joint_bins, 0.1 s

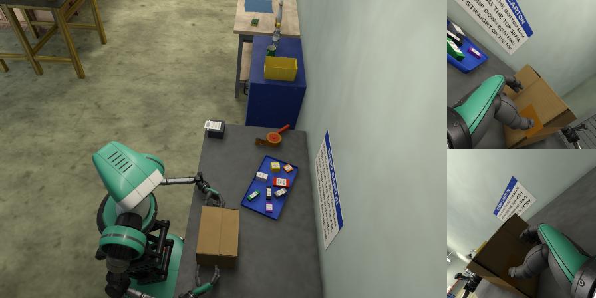R joints -8 14 18 109 109 -65 1, 421 -185 893, 0 100 0, 100 0 9, 72, tips 15 4 125, 21 90 125, 4 90 126, -12 91 122, -28 93 108. L joints -12 16 14 113 110 -57 0, 416 158 892, 3 -100 0, -100 -3 -9, 72, tips 15 -3 125, 24 -90 125, 6 -91 125, -10 -40 66, -21 -39 60. Torso joints 221. Base. Camera 500 -738 2457, -3 65 -76, 100 8 3

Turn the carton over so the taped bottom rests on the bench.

123 138 125 136 119 135 159 204 128 124 128 128 131 128 128 132 128 128 131 128 128 130 127 123 140 125 137 118 138 162 207 128 132 128 128 124 128 128 124 128 128 128 128 128 128 128 128 128 128 128
